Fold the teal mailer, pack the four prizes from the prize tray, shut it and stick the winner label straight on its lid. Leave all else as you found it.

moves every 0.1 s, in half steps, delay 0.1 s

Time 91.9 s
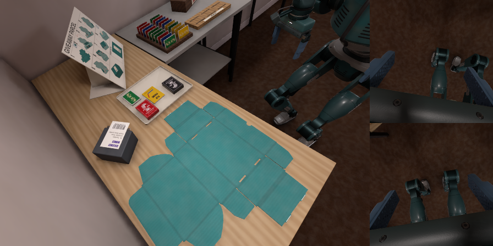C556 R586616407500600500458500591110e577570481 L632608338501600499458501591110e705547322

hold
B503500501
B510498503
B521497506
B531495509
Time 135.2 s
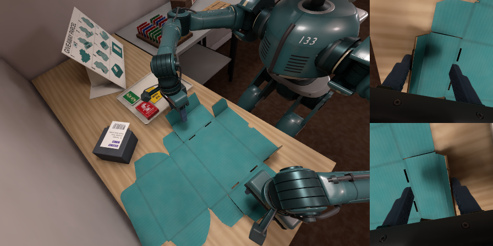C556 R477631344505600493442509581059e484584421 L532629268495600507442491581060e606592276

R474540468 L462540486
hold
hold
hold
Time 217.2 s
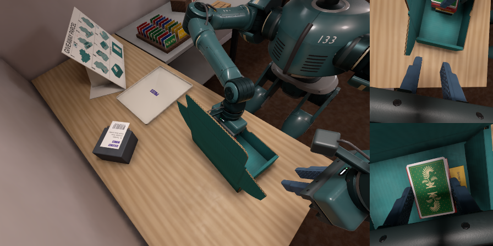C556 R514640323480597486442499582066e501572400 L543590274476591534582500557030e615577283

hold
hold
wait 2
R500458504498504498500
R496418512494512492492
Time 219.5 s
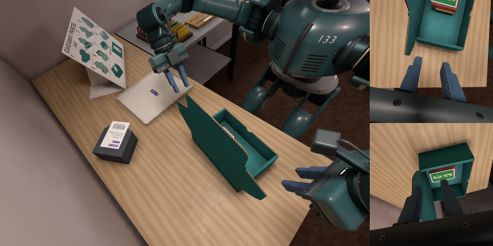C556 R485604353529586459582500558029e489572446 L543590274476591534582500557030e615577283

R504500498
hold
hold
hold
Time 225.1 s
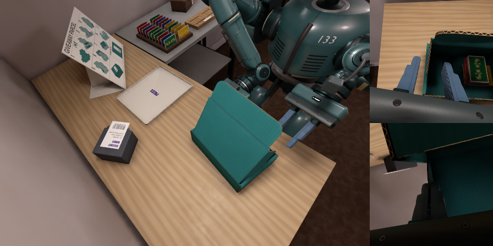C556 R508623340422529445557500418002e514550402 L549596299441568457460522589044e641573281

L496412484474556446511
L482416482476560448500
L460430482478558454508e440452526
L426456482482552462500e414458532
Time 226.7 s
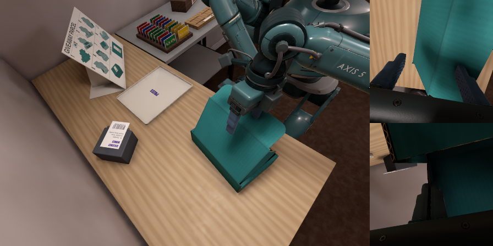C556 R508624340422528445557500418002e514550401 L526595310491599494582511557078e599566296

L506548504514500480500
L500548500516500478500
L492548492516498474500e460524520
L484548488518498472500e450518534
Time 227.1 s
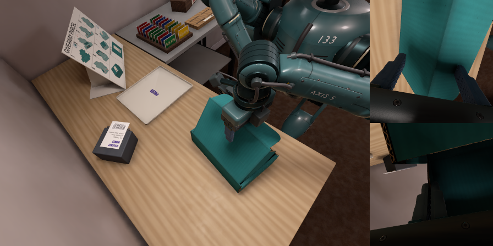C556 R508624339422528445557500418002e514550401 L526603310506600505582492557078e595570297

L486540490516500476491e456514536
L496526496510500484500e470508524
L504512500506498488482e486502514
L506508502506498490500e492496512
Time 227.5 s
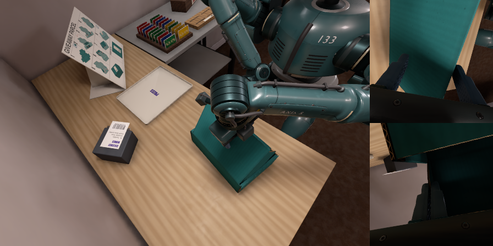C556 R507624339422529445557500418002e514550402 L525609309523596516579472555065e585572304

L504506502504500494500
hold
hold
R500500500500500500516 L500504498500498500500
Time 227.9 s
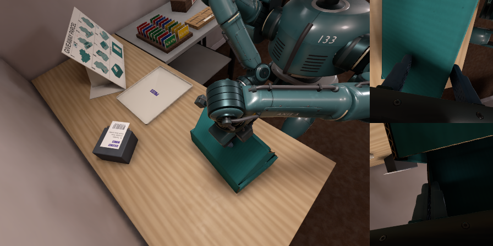C556 R507624339422529445557500418002e514550402 L526609309527594519577467554060e583572306

hold
hold
hold
R508504504504500496500
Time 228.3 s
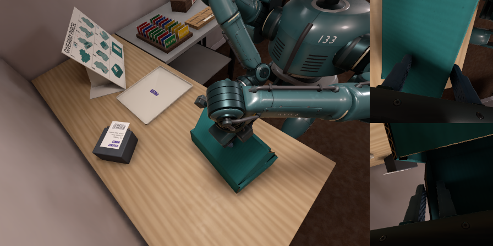C556 R508624339422529445557500418018e514550402 L526609309527594519577466554060e583572306

R522508514510500486500e500488516
R532510522514500478500e498482526
R536510524516500476500e494484528
R522508536518500476503e484486546
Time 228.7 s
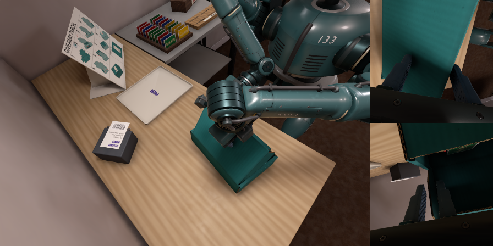C556 R513625343426543448557500418018e514548405 L526609309527594519577466554060e583572306

R494498560518500474500e468482590
R470486574518500474500e461484628 L502508500494500506500
R458476574518500476500e467492646 L510516506488500516500
R450476558510502476500e465518640 L518524510482500526500
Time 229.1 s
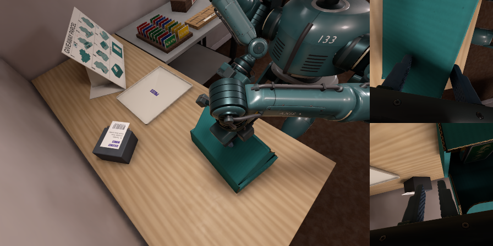C556 R510623357436563456557501418021e508544423 L526610310524596517578471555060e585571305

R426488522494508474500e449560614 L520530512480500530500
R402500494480514474503e444586588 L518532510478498532500
R394506486474516476500e452592570 L516532510480500530500
R394506486474518476505e466580556 L516532510480500530500
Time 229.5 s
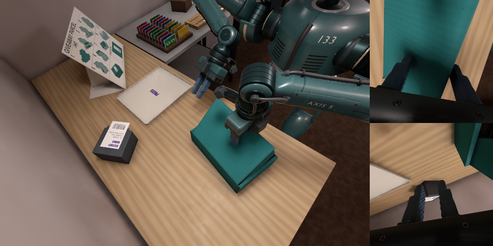C556 R493621360446571454550483415024e498555449 L531616313501600501582498558060e599569294

R394506484474518474500e482558540 L516536508480500530500
R394504484474518474500e490540526 L514538508480500530505
R394504484476518474500 L514540506480500530500
R394504482476518472504 L512538506484500524512
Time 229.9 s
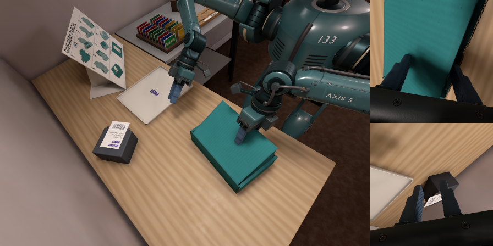C556 R469623357454572448532459415026e492569459 L534624315478596484579527555066e610568289

R396504482476516472500 L512524506496500506500
R396504482476516472500 L510510506506500490508
R396502482476518472500e486520468 L510506508510500484500
R398502480478518470504e484522454 L510504506510500484509
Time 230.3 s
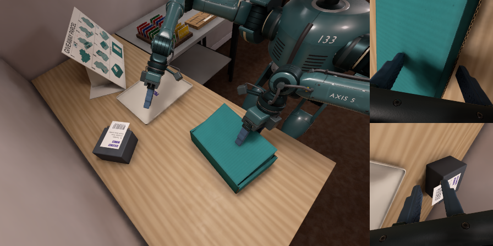C556 R443624353463571440507438422030e489577455 L536627317476595483578530555083e613569287

R398502478480516470500e482532442 L512504508510500484500
R412504482482514474500e486532444 L510504508510500486509
R450502488488508486500 L510504508510500486500
R488500492496502496500 L508506506510500486500
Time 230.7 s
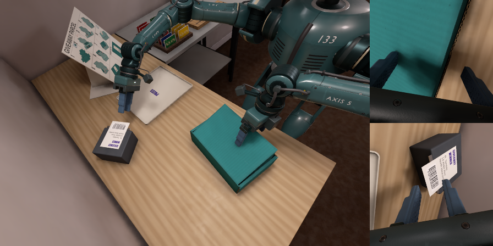C556 R424625350470570435487429430034e486583445 L538628318485598489580519557101e611569287

L510518506508500488500
L508528504504500492500
L504530502502500494500
L504524502502500496500
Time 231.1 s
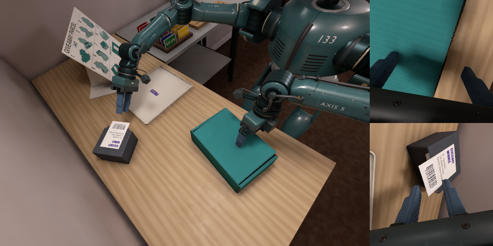C556 R424624349470570435487429431034e486583445 L540632319490599493581512557100e610571287

L502514500
L500496500502502498497e500494502
L500466496502504498497e504480506
L496442486498516498489
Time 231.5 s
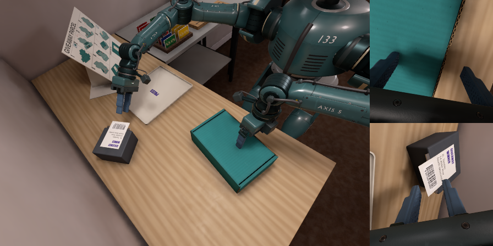C556 R425624349470570435487429431034e486583445 L540632319491599494582511556097e610572287

L488450466492544500500
L482468450490568500487
L480480442488578500500
L482482440484580500485e512504494
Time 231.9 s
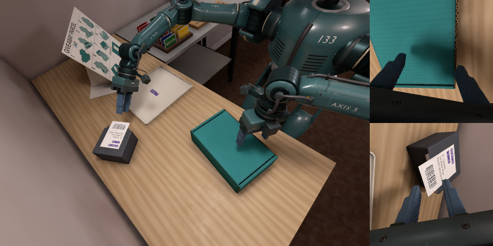C556 R425624349470570435487429431034e486583445 L537622309488599492598513513075e612571286

L482482442484578500500e510502496
L482482442484578498485e506504496
L482482442482578498500
L480482442480578498486
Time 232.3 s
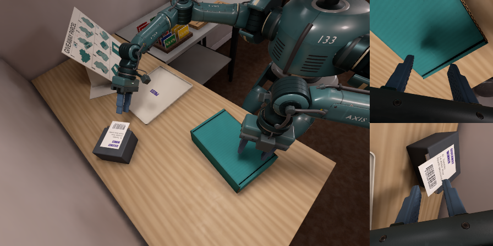C556 R425624349470570435487429431034e486583445 L533618298483598489591511460052e614572286

L480484442480578496500
L484484450482568496500
L492492474490538498500
L498498492
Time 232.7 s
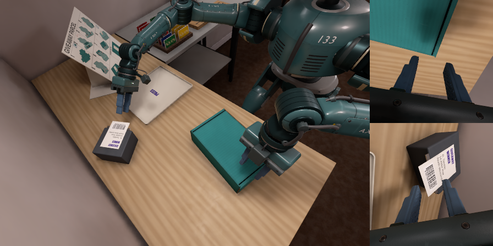C556 R425624349470570435487429431034e486583445 L530615286479597486559501419040e614574285

hold
hold
R492518504480500504500
R484536506458500508500
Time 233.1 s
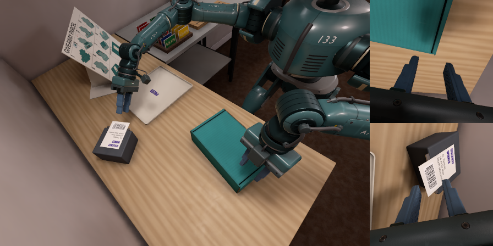C556 R425624349470568433487428432034e486583445 L530615286479597486557500418040e614574285

R480540504454500508500
R480532496460500508500
R484518484476502506500
R490506476
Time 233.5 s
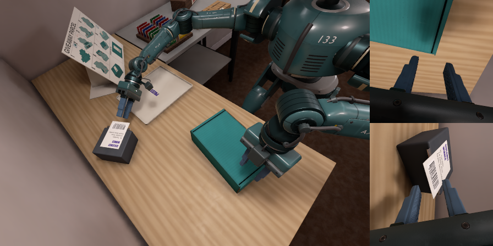C556 R420633348466542416492410458034e486599452 L530615286479597485557500418040e614574285

R496498468
R494500472500500500477
R496498482
R498496492500500500466
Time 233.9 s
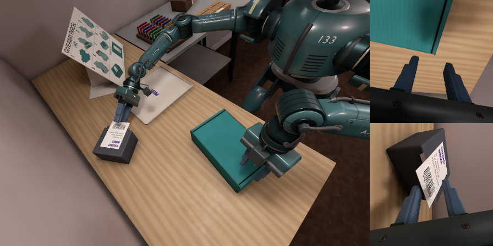C556 R419633342466542416492409458025e485600446 L530615286479597485557500418040e614574285

hold
hold
hold
R500502498
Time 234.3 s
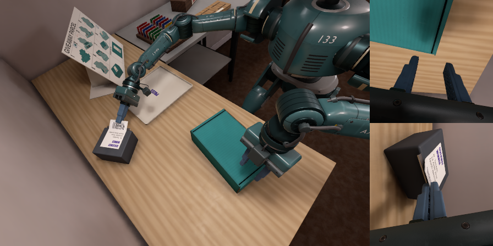C556 R419632343466542416492409459000e485600446 L530615286479597485557500418040e614574285

hold
hold
R498492494
R498480490
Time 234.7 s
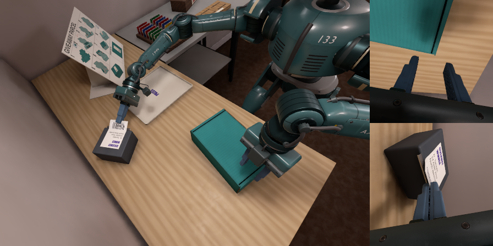C556 R419632342466542416492409458000e485599446 L530615286479597485557500418040e614574285

R498470486502500500500
R498468488506500500500
R498462488508500500500
R498460488508500498500
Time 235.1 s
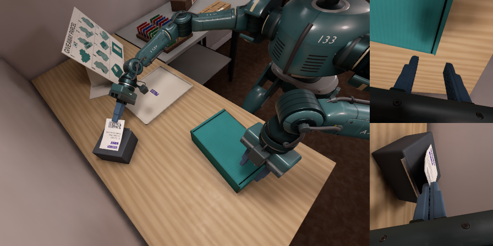C556 R418625340466544417492411456000e485596443 L530615286479597485557500418040e614574285

R500454490512500496500
R500448494518500498500
R508446494522494508500
R520448494526486520500
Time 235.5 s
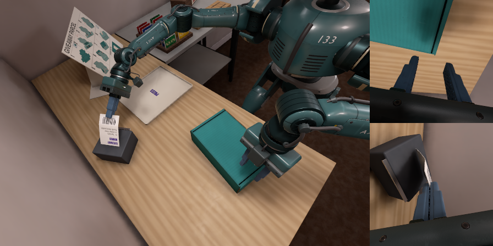C556 R419615338467553422492416446000e485587438 L530615286479597485557500418040e614574285

R536464494532474540500
R552476492536464558500
R558486494538458564500
R560488494540454564500
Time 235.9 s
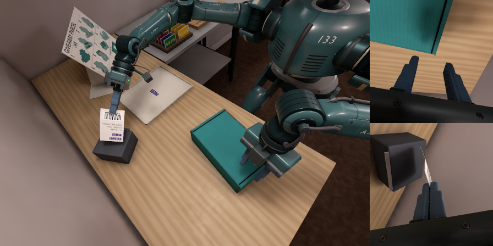C556 R429607336463560429540441430000e488577440 L530615286479597486557500418040e614574285

R558490494540454560500e512466516
R558490494540454560500
R560488494540454560500
R560488494542454560500
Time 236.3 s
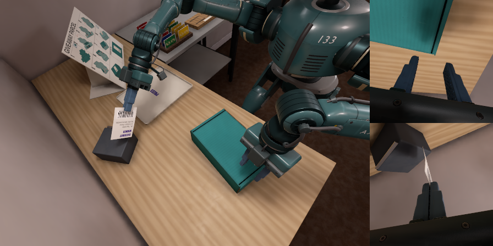C556 R443604335458562434580491441000e490570443 L530615286479597486557500418040e614574285

R558488492544454558500
R558490492544454556500
R558492492546452556500e516464490
R558492492548452554500e520460486
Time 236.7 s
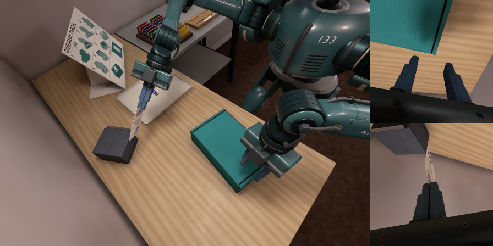C556 R454602334454563438588539473000e492565442 L530615286479597486557500418040e614574285

R558492492548452554500e520464484
R558494492548452554500e520466482 Le500492502
R556496492550452552500e522464478
R556498492550452550500e524464474
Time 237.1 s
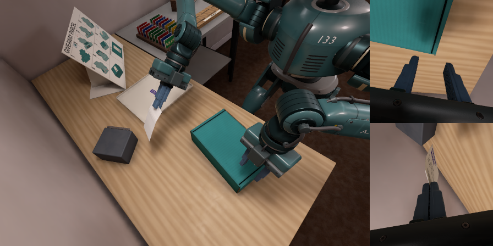C556 R469600332448564444559575531000e498555437 L530615286479597486557500418040e614573285

R554500492550452548500e526466472
R554500490552452548500
R556500490554452548500
R554502490554452548500
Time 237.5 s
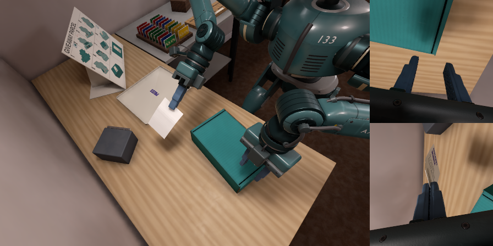C556 R479600330444565448517570569000e502549433 L530615286479597486557500418040e614573285

R552504490556452546500
R552506490556452544500e540468462
R552508490556452542500e542470460
R552508490558452542500e540476460
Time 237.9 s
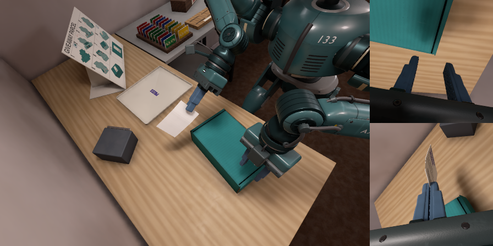C556 R491601328439564453466532588000e510542425 L530615286479597486557500418040e614573285

R550512490560452542500e540480458
R550512488560452540500e542484458
R550512488560452538500
R552512488562452538500
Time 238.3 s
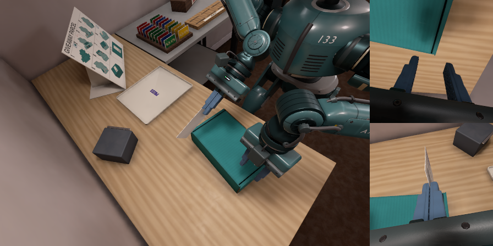C556 R504604326435564459431471566000e521537414 L530615286479597486557500418040e614573285

R550512488562452538500
R548512488562454536500
R548512488564454536500
R550512488566454534500e548498460
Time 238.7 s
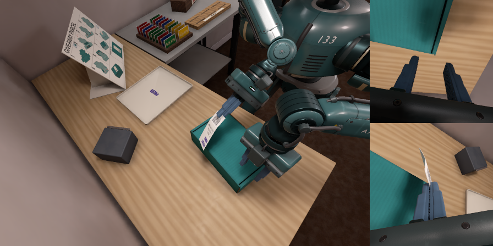C556 R514606323431562464429434523000e528536407 L530615286479597486557500418040e614573285

R550512490566454532500
R548512490562458530500
R528508494538474518500
R508502498
